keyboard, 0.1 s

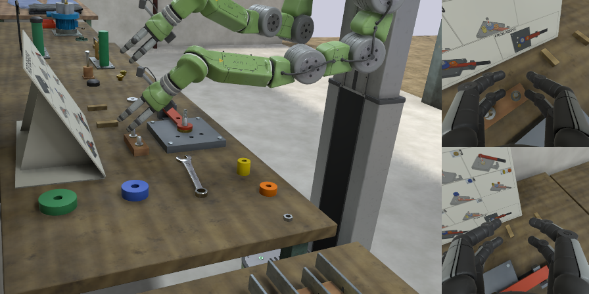R -248 303 1379, -72 69 0, 0 -1 100, 46, tips 18 -31 146, 18 31 146, -18 30 146, -18 -31 146. L -226 460 1229, -70 70 12, 17 0 99, 35, tips 19 26 147, 18 -25 147, -18 -25 147, -18 25 147. Base. Camera 1424, 3 39 92, 100 -7 0

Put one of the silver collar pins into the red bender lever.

R> d1 L> w1
